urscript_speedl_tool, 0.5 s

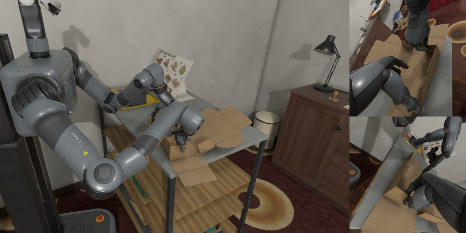R 57 570 814, 11 99 4, -26 -1 96, 0, tips 16 40 123, 24 54 125, 6 45 63, -14 43 56. L -19 504 945, -20 97 14, -95 -23 19, 70, tips 17 12 122, 29 -105 124, 6 -44 75, -13 -40 67. Base. Camera 1447, 2 46 89, 100 -5 0

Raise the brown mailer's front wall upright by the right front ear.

speedl(in_tool([0.000, 0.000, 0.000, 0.00, 0.00, 0.00]), a=5) # right
rq_move(253) # right
set_thumb([0.000, 0.000, 0.000]) # right
set_index([0.000, 0.000, 0.000]) # right
set_middle([0.000, 0.000, 0.000]) # right
set_ring([0.000, 0.000, 0.000]) # right
speedl(in_tool([0.019, -0.007, 0.084, -0.01, 0.09, -0.44]), a=5) # left
rq_move(69) # left
set_thumb([0.000, 0.000, 0.000]) # left
set_index([0.000, 0.000, 0.000]) # left
set_middle([0.000, 0.000, 0.000]) # left
set_ring([0.000, 0.000, 0.000]) # left
set_base([0.000, 0.000, 0.000])
